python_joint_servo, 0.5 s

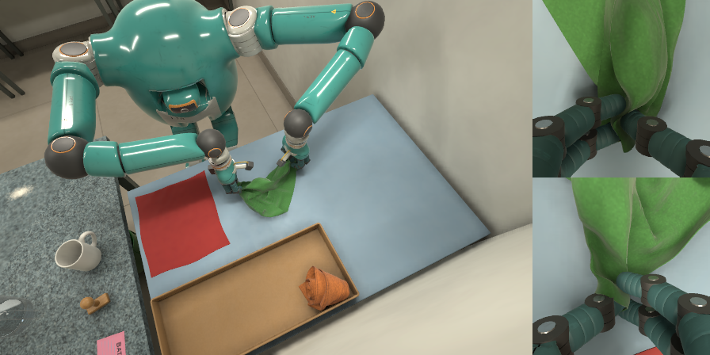R joints 118 28 -89 100 -92 70 -71, 416 92 46, 8 10 -99, 98 -19 6, 0, tips 0 -3 146, 12 5 147, -12 3 148. L joints 108 91 -96 127 -85 73 -89, 379 300 48, -11 3 -99, -82 -56 7, 0, tips 0 8 144, 12 -5 147, -12 -6 145. Torso joints 403. Base. Camera 804 137 833, -44 7 -89, 25 97 -5
right.servo_j([2.054, 0.490, -1.555, 1.753, -1.614, 1.228, -1.233])
right.gripper.move(0.000)
right.move_thumb(0.000, -0.003, 0.146)
right.move_index(0.012, 0.005, 0.147)
right.move_middle(-0.012, 0.003, 0.148)
left.servo_j([1.887, 1.587, -1.683, 2.213, -1.488, 1.276, -1.550])
left.gripper.move(0.000)
left.move_thumb(0.000, 0.008, 0.144)
left.move_index(0.012, -0.005, 0.147)
left.move_middle(-0.012, -0.006, 0.145)
torso.move(0.403)
base.move(0.000, 0.000, 0.000)

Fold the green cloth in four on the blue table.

right.servo_j([2.035, 0.476, -1.578, 1.827, -1.655, 1.222, -1.142])
right.move_thumb(0.000, 0.015, 0.136)
right.move_index(0.012, -0.010, 0.140)
right.move_middle(-0.012, -0.014, 0.139)
left.servo_j([1.842, 1.600, -1.698, 2.290, -1.538, 1.246, -1.489])
left.move_thumb(0.000, -0.007, 0.137)
left.move_index(0.012, 0.009, 0.140)
left.move_middle(-0.012, 0.002, 0.141)
